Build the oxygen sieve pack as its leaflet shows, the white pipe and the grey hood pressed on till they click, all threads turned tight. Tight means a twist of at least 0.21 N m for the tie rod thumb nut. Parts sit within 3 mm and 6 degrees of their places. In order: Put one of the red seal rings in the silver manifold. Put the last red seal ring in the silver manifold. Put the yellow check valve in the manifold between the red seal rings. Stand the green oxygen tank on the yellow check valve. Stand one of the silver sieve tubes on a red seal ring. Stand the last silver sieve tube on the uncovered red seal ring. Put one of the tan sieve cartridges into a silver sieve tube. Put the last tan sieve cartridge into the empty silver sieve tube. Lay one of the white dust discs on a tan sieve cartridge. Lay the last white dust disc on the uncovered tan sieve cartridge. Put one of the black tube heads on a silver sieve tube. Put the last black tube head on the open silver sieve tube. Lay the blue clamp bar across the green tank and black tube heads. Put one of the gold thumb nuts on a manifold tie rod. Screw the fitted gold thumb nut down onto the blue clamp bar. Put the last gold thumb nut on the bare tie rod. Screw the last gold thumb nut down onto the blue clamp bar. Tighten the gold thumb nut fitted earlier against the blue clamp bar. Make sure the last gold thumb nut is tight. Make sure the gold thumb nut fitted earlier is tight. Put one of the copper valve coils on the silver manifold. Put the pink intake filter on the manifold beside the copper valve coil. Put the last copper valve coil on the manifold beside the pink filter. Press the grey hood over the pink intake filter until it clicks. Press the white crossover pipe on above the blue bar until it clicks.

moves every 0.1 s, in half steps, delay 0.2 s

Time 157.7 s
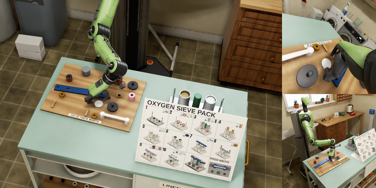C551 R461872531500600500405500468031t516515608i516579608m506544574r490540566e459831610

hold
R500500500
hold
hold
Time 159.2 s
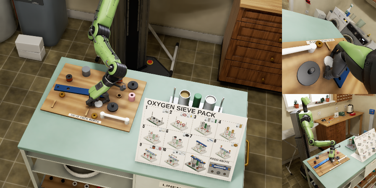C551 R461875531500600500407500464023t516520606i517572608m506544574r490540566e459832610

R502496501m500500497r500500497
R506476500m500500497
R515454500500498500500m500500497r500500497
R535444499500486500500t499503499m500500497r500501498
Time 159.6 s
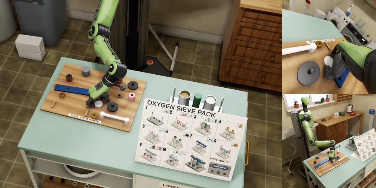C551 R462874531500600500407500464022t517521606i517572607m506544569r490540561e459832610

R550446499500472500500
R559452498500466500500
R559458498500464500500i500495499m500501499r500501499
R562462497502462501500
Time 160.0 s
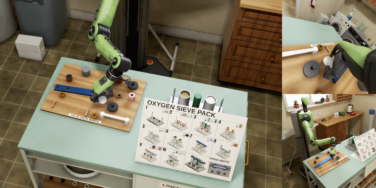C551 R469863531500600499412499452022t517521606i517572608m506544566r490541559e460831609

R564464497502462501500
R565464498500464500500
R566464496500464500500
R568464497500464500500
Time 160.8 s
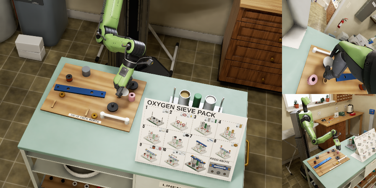C551 R496847530500600500449500414022t516521606i517572608m506545565r490542558e472832606

R581468498500462500500
R583468497500462500500
R586468496500464500500
R588470496501464498500
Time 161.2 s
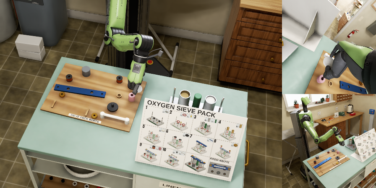C551 R512840530499600500475500403022t516521606i517572608m506545565r490542558e483832604

R591474498500464500500
R596476497498464499500
R598480496498464499500
R602488498500464500500
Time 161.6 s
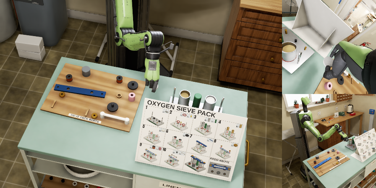C551 R530835529500600500501500400022t516521606i517572608m506545565r490542558e497829602

R605498497500464500500
R600520497500468500500
R589540499498474499500
R560554500499482497500
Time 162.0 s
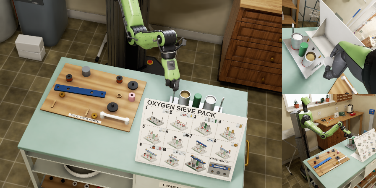C551 R552833529499600500527500404022t516521606i517572608m506545565r490542558e512824603

R530554499
R509536499500498500500
R502514501
hold
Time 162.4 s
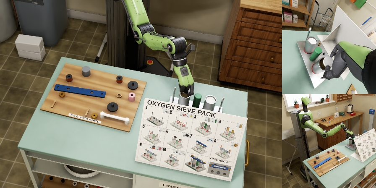C551 R563843528500600500538500407022t516521606i517572608m506545565r490542558e515825606

hold
R500500500499502497500
R500504500500504496500
R500504500501506496500
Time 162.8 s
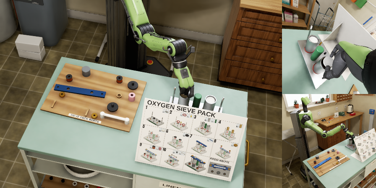C551 R563844529500600500538500408022t516521606i517572608m506545565r490542558e515826606

R500504500501506496500
R500502500501506496500
R500502500500506496500
R500502500500508494500
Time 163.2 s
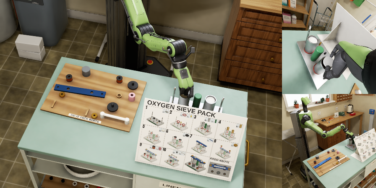C551 R563845528503600501534499406022t516521606i517572608m506545565r490542558e515826606

R499504502502508494500
R501504503502506494500
R502504501500506496500
R500508500
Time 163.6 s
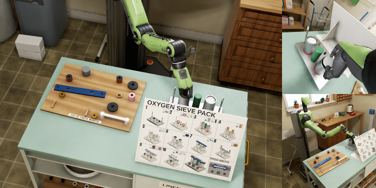C551 R563845529507600501529499404022t516521606i517572608m506545565r490542558e514827607

R500512500
R500510500
hold
hold
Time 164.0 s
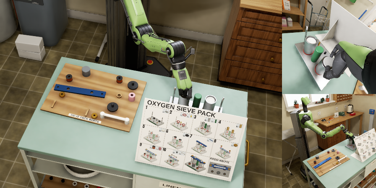C551 R563847529509600501527498404022t516521606i517572608m506545565r490542558e514828607

Rt500502500i501496499
Rt500501500i500499500
Rt500499500i500501500
Rt500498500i500503500
Rt499496500i499504500
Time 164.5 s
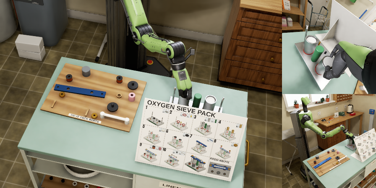C551 R563847529509600501527498404022t516521607i517572608m506545565r490542558e514828607

Rt500497500m500499504r500499503
Rm500500506r500499505
Rm500499507r500499505
R500496500r500499504
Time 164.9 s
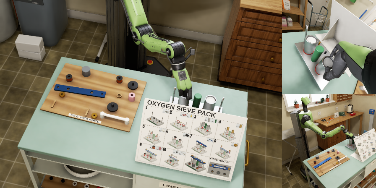C551 R563847529509600501527498404028t516517607i516576608m506544567r490541560e514828607

R500480500m500500503r500499503
R502466501
R502472501r500500501
hold
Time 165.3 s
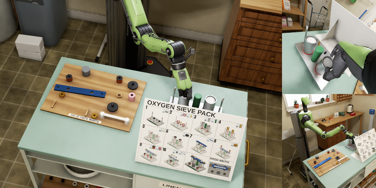C551 R563845529509600501527498404028t516517607i516576608m506544573r490540565e514827607

hold
hold
R500500500t500500501i500501501m500500501
Rt501496508i500508510m499500512
Rt501486515i502519516m498511533
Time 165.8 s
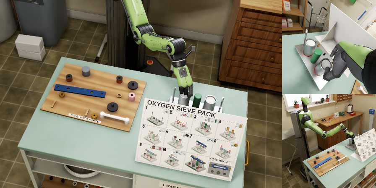C551 R563842529509600501527498404028t516517607i516576608m506544574r490540566e514827606

Rt499477515i505524513m499541546
Rt500477507i507518505m501554536
Rt500486501i506508500m502548515
Rt499493499i503503499m502526502
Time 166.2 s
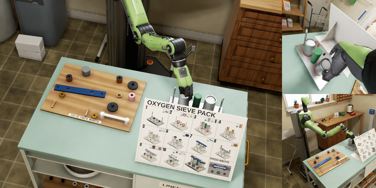C551 R563842529509600501527498404072t517498624i519601625m504569619r490540566e514827606

hold
hold
R489478500500504500500t499502501i500497501m500499500
R474458500500508500500t499510502i500486502m500490500
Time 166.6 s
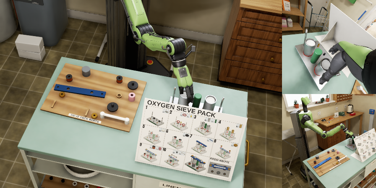C551 R563842529509600501527498404096t516488623i523606624m507605625r490540566e514827606

R455456499500514500500t500512501i500484501m500488500
R440472500500518500500t500513501i500488500m500489500
R427486499501522503500i500490500m500488500
R425496500501522503500i500489500m500488500
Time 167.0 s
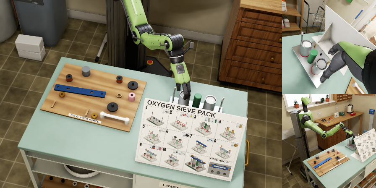C551 R556835528509600500520498402081t515497625i523591626m507595625r490540566e510826604

R425502498501522503500t500503498i500489500m500488500
R425506498501524503500t500507499i500489500m500488500
R423508497501524503500t500510500i500488500m500488500
R425514500500524504500t500511500i500489500m500487500
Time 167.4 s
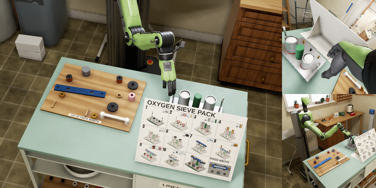C551 R541835528508600499504499400059t515506625i523578626m507580626r490540566e500829603

R425516498500524504500t500511500i500494500m500494500
R425516498500524504500t500511500i500497500m500495500
R427518499501526503500t500511500
R429520500503526503500t500502499i500497499m500496499
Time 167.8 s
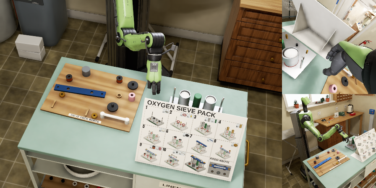C551 R525837527505600498486499401033t515519625i523566626m507567626r490540566e489831603

R429522500503526503500t500502500i500500499m500499500
R432522498501526503500t500503500i500501500
R434522497501526503500m500501500
R436522498501524503500
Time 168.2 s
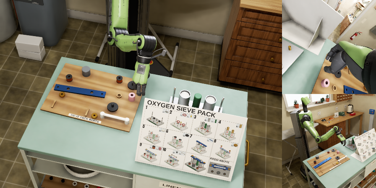C551 R510842527503600499467500405025t515525624i523564625m507564625r490540566e479831604

R438522499501524503500
R440524500501526503500
R442526500502526501500
R444526501502526501500
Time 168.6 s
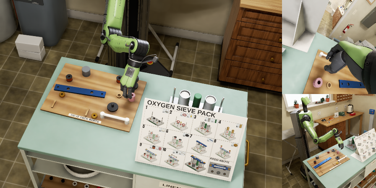C551 R497847527501600499451500413022t515529624i523566625m507565625r490540566e472831605

R444528499502526501500
R447530498500524500500
R452536500500522500500
R461538501500518500500
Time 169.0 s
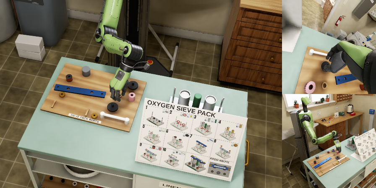C551 R486853526500600500435500424022t515529624i523566625m507565625r490540566e466830606

R478524500
R493508501
hold
R499498502500500500500
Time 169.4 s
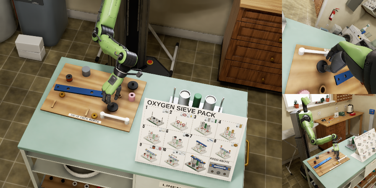C551 R479859526500600500427500431022t515529624i523566625m507565625r490540566e464831607

hold
hold
R500516500500498500500
R500530500500496500500
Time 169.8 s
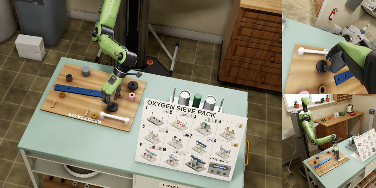C551 R479859526500600500427500431022t515529624i523566625m507565625r490540566e464831607

R500538500500494500500
R502534501500494500500
R502522501
hold
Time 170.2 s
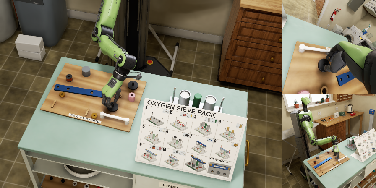C551 R479865526500600500430500429022t515529624i523566625m507565625r490540566e463833609

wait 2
Rt500505500i500495500m500495500
hold
Rt500505500i500494500m500495500
Rt500504500i500494500m500495500
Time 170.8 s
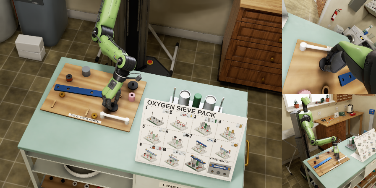C551 R479866526500600500430500428017t515531624i524563626m507563625r490540566e463833610

Rt500504500i500494500m500495500
Rt500505500i500494500m500495500
Rt499500500i500499500m500495500
Rt500503499i499497499m500498499
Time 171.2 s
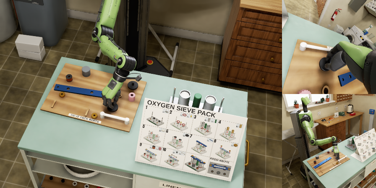C551 R479866526500600500430500428007t515535625i524557626m507556625r490540566e463833610

Rt501509497i499495498m499497498r500500499
Rt501513496i499494498m499497498r500500497
Rm499496498
Ri499494498r500500497
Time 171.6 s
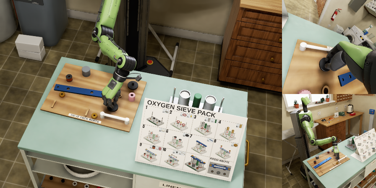C551 R479866526500600500430500428004t515536625i524555626m506555625r490540565e463833610

Ri498493498m500495498r500500497
Ri498493497
Rr500500497
R502488501
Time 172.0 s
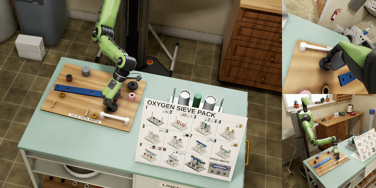C551 R479866526500600500430500428003t515537624i524555626m506554625r490540561e463833610

R506464500500502500500r500501497
R522452500500494500500
R547460502500480500500
R566470503500468500500m500497498r500501499
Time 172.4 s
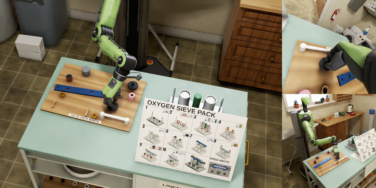C551 R480862526500600500430500429003t515537624i524555626m506554625r490541558e464832608

R575468502500464500500
R579460502500464500500
R581456502500464500500r500501499
R584454501500462500500
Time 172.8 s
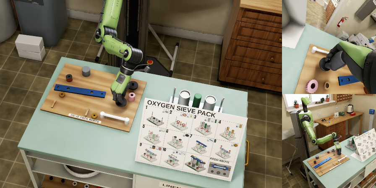C551 R493855527500600500448500415003t515537624i524555626m506554625r490542556e471833607

R585452502500462500500
R587450503500464500500
R589448503500464500500
R592448502500464500500
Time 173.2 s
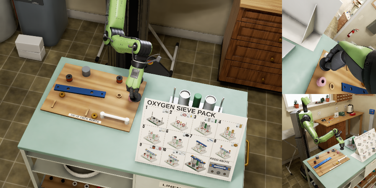C551 R510845527500600500473500404003t515537624i524555626m506554625r490543556e482832605

R592450502500464500500
R594450503500464500500
R598452503500464500500
R600458503500464500500
